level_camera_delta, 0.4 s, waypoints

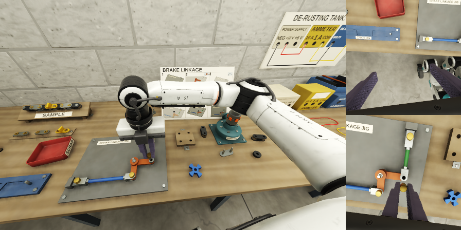R -88 389 232, 0 100 0, 100 0 10, 16. L -442 202 61, 0 100 0, 96 0 29, 128. Base. Camera 1259, 0 65 76, 100 0 0

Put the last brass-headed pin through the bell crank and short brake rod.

R499517508500500500484 B500500500
